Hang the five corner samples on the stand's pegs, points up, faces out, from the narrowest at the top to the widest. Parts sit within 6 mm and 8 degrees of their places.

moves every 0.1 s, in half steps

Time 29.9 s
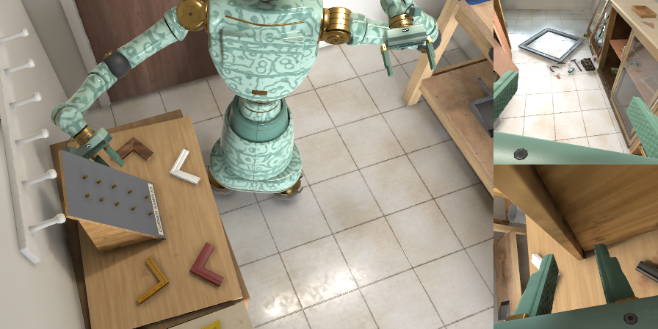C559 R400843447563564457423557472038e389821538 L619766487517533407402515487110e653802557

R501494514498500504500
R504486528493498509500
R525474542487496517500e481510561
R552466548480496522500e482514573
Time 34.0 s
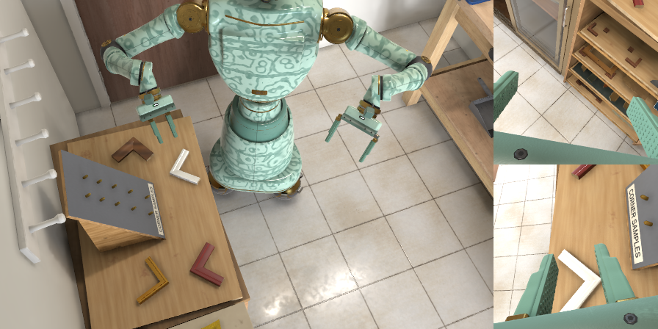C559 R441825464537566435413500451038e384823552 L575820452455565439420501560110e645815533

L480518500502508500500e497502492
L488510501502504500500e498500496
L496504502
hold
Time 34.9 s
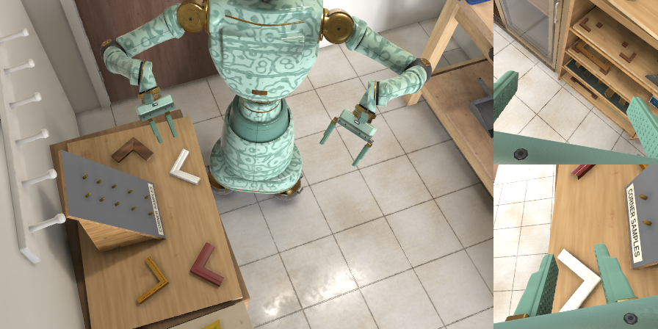C559 R440825465536566434412500452038e385823553 L572823451453566442422500563110e645815530

B510509480
B513511474
B517513469
B520515463
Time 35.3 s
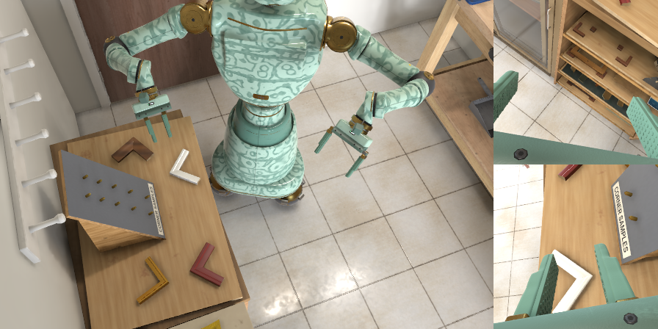C559 R437825465532566432409500457038e387823557 L567823443449566445427500568110e644815514

B522518458
B524520454
B526521450
B528521447
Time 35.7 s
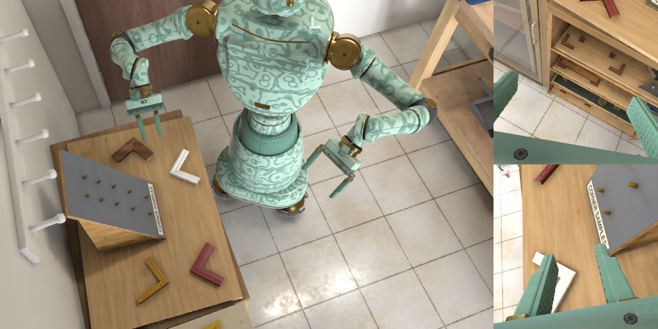C559 R429825465522566429405500470038e392823564 L555823426442566452436500577110e641815485

L498500500 B530522445
B530523443
B531524442
B531524442
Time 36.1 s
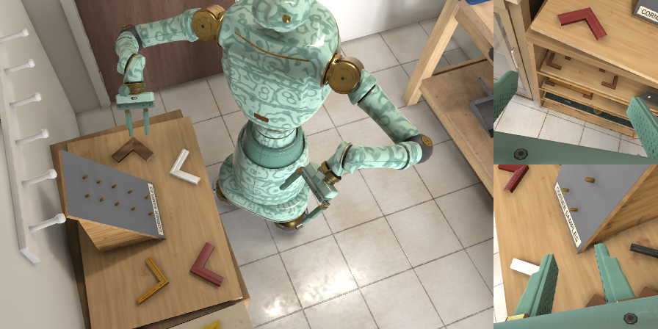C559 R418825468510566426401500487038e399823572 L535823408435566463451500587110e630815451

B531524442
B530524443
B529523445
B528521448
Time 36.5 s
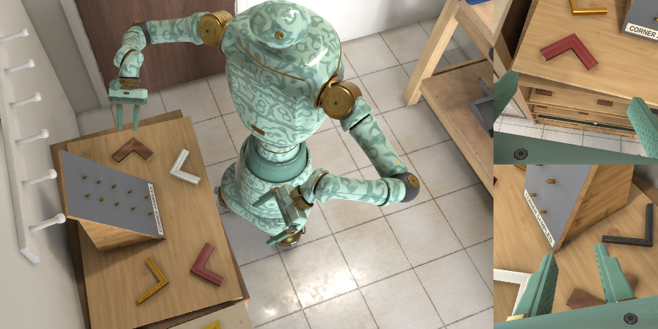C559 R407825473495566425400500507038e408823578 L510823391429566477469500595110e614815418

B526520451
B524519454
B522517459
B519515464
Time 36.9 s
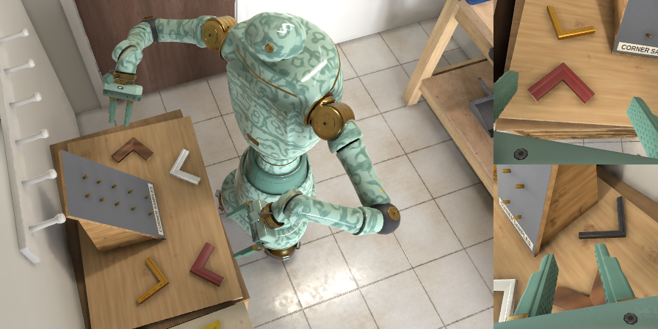C559 R399825478484566427402500521038e415823582 L490823382426566487483500599110e596815394

B516513469
B513511475
B510509481
B506506487
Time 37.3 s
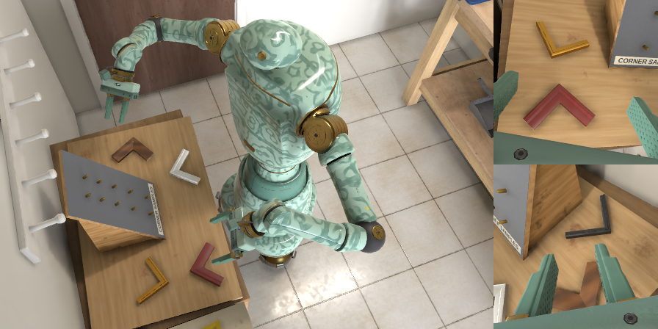C559 R395825481479566428404500529038e420823583 L478823378426566493491500600110e585815382

B503503494
hold
hold
hold
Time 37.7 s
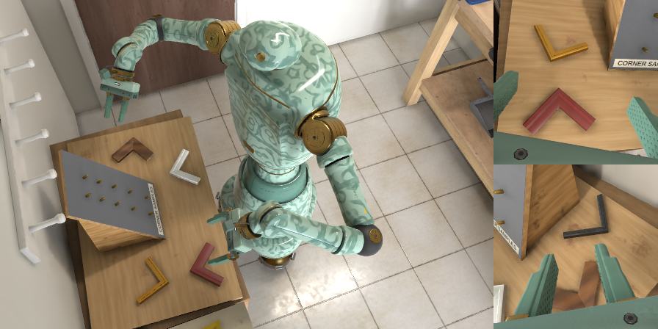C559 R395825482478566429405500530038e420823584 L476823378425566494492500600110e584815380

R500500498500500500504
R495506494
R485512485500502500500
R473524468
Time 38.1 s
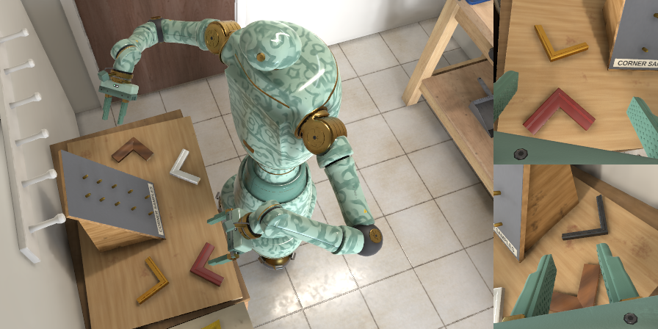C559 R394826481478566429405500530042e420824582 L476823378425566494492500600110e584815380

R462536453500504500500
R454544444500506500500
R449548442500506500500
R449548440500504500500
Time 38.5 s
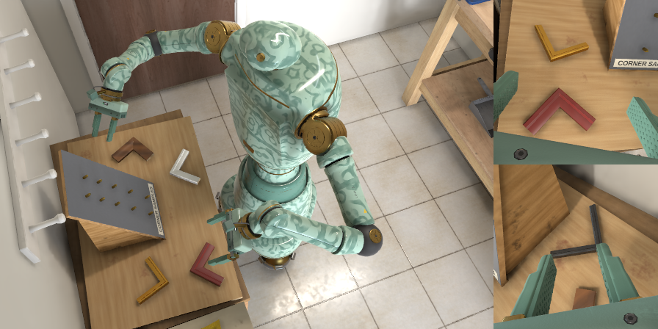C559 R384836468476567430406500533042e417830569 L476823378425566494492500600110e584815380

R449548440500504500500
R452546444500506500500
R458540450500506502500
R469528463500504502500e502516454
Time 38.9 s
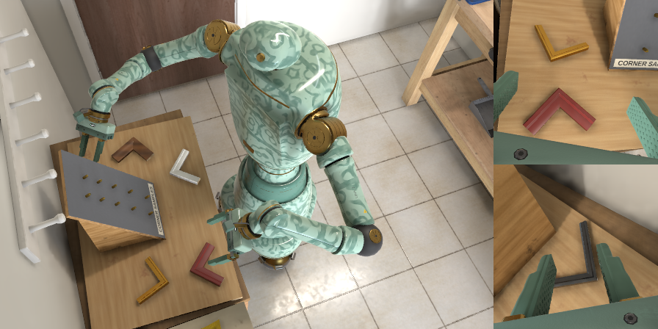C559 R373846456473567431407500536042e416834556 L476823378425566494492500600110e584815380

R482518478
R491508491
hold
hold
hold
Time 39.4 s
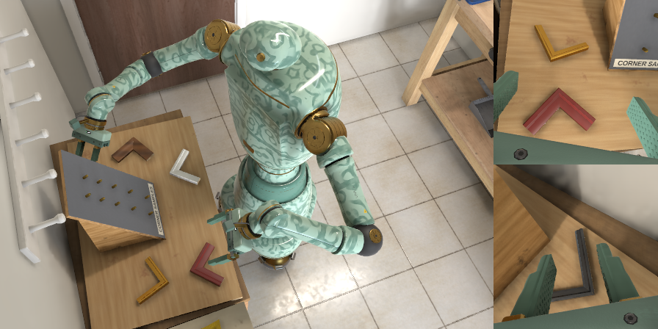C559 R371849453473567431407500537042e416836552 L476823378425566494492500600110e584815380

hold
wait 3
R497506492
R492520481500502500500
R485540467
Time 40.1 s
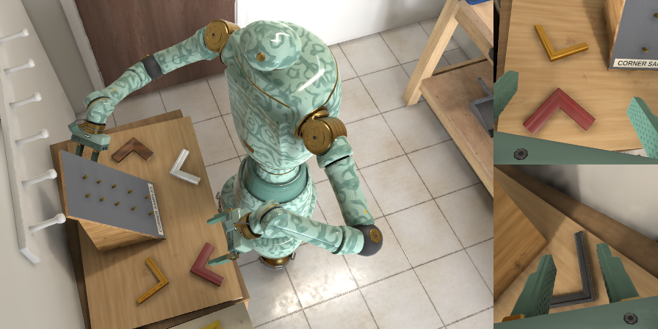C559 R369852450472567431407500538042e416836550 L476823378425566494492500600110e584815380

R482554456
R480556454
R481554460500502500500
R486548471
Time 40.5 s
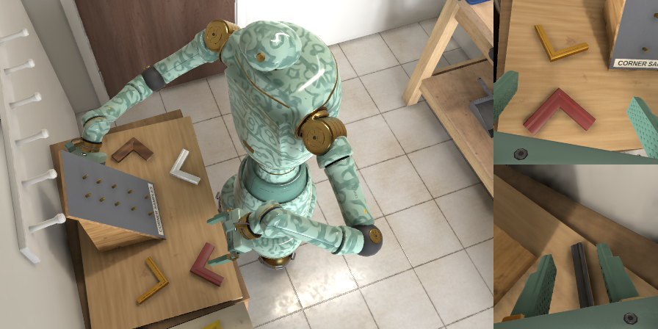C559 R365864440472567431407500538042e418839539 L476823378425566494492500600110e584815380

R492538479
R495526488
R498516496
R500506498
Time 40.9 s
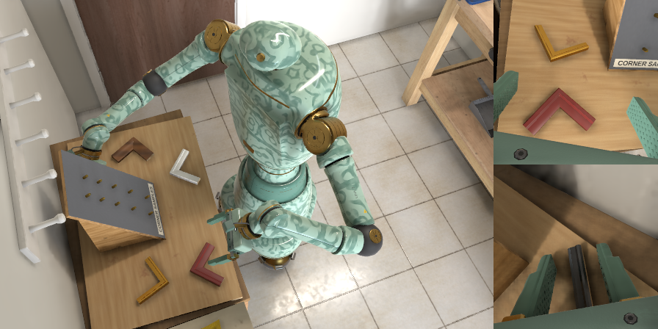C559 R364870438472567431408500538042e420841535 L476823378425566494492500600110e584815380

hold
hold
R500500502500500500460
R500500502500500500460
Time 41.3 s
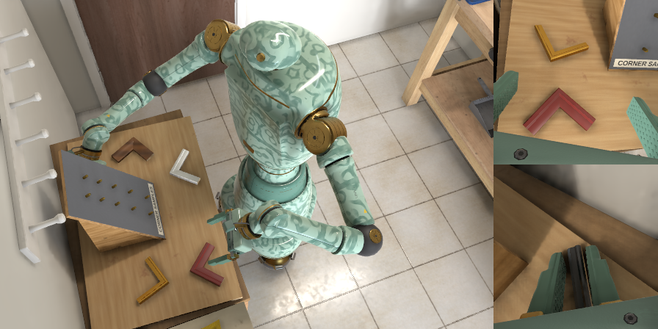C559 R364870438472567431408500538013e420841535 L476823378425566494492500600110e584815380

R502500502500500500478
hold
hold
hold
R500484502
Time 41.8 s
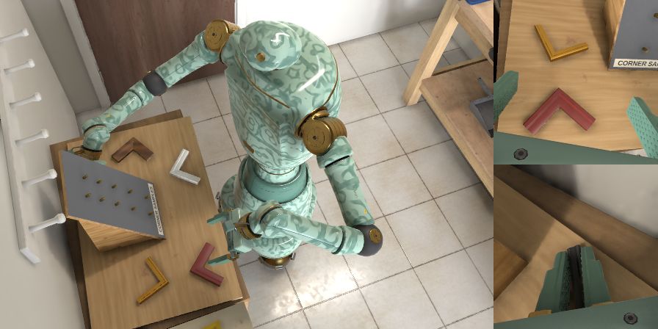C559 R364870438472567431408500538013e420841535 L476823378425566494492500600110e584815380

R500466506
R501438518
R505418531e481478531
R517406536e481476537
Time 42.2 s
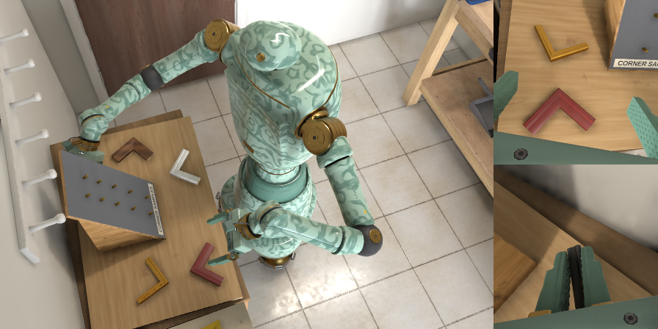C559 R364858441471567431408500538013e417837539 L476823378425566494492500600110e584815380

R527402534500498500500
R540402529503490506500
R550404522505480512500
R559410519509474517500
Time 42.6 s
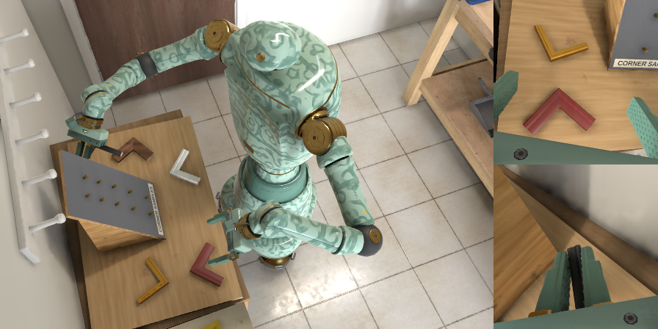C559 R371839447472567431406496534013e412829547 L476823378425566494492500600110e584815380

R563412515510470519500
R569414510510468521500
R574416506510468521500
R578420502510470519500e485452489
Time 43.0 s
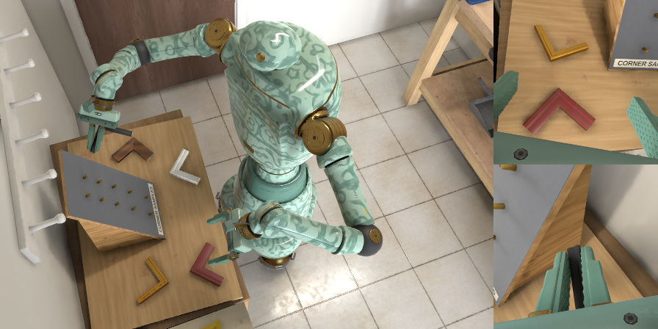C559 R387818451478568430403477509013e407818550 L476823378425566494492500600110e584815380

R579424497510470519500
R581426491508468521500
R583428487508468521500
R584430483510470519500
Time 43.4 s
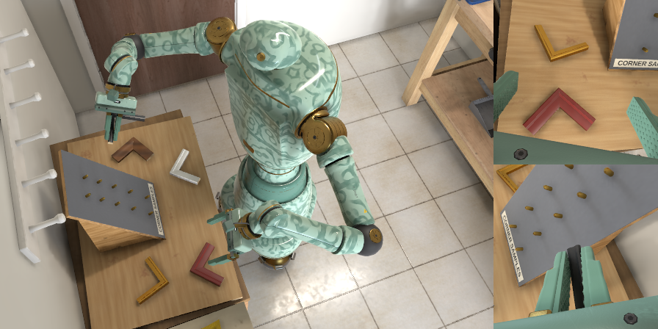C559 R404802449483570431408463485013e404806545 L476823378425566494492500600110e584815380

R584432477510470519500
R583436467510470521500
R580442456508470521500
R571450442508470519500e514442423
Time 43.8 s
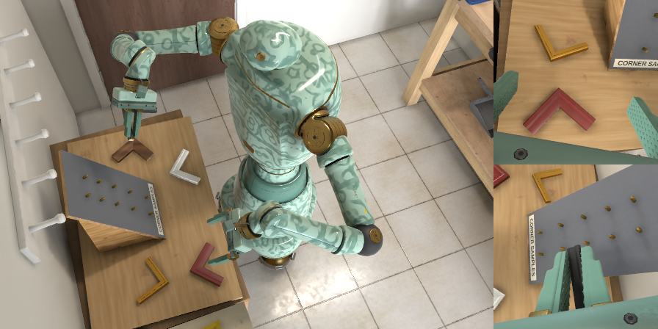C559 R422789442487573433421451462013e404791532 L476823378425566494492500600110e584815380

R558460429508470519500e523448416
R535480415508470521500e529460418
R508498404508470521500e530476426
R478518408508472521500e527492440
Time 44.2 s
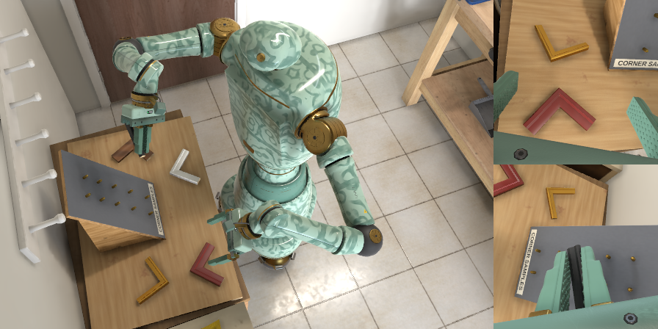C559 R430784424491577436441444442013e410781514 L476823378425566494492500600110e584815380

R455534418506472521500e522504452
R438544429506470521500e517512463
R429552440508470521500e517514465
R426554452508474519500
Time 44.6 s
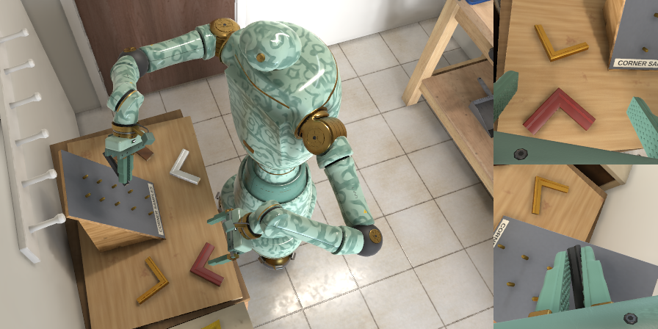C559 R418793407493580440465442427013e415782504 L476823378425566494492500600110e584815380

R429552464506476519500
R444540477505482514500
R463526489501488510500
R482514497
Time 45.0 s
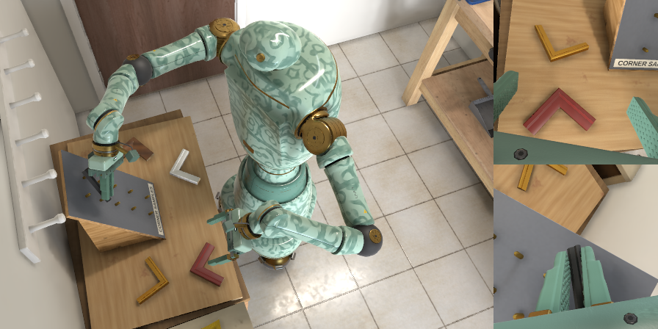C559 R407801401493581442481442421013e418784500 L476823378425566494492500600110e584815380

R492504501
hold
hold
R490504497502500500500
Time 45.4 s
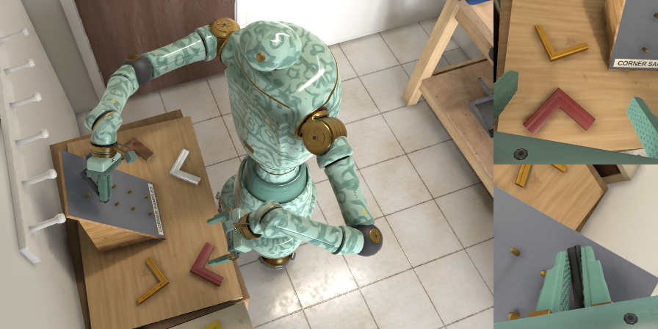C559 R406802401493581442483442421013e418784500 L476823378425566494492500600110e584815380

R478510494
R469516491502500502500
R465522491
R472520494
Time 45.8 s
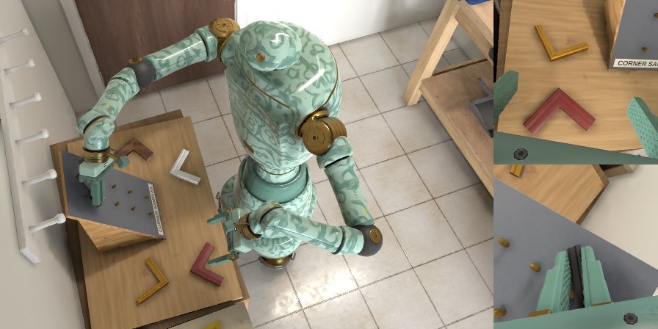C559 R399806399492582443483443420013e420784497 L476823378425566494492500600110e584815380

R484514497
R494510500
R498508500
hold
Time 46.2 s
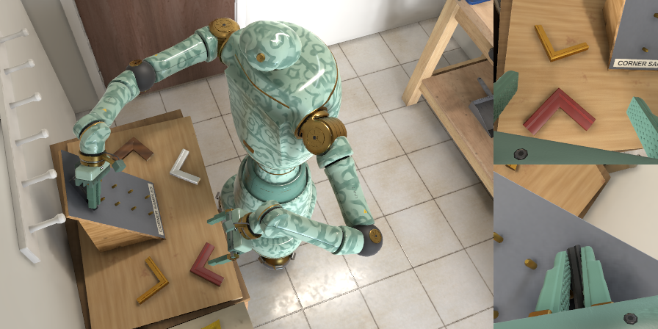C559 R397809398492582443483443420013e421786496 L476823378425566494492500600110e584815380

R502500500500500500510
R502498502500500500509
hold
hold
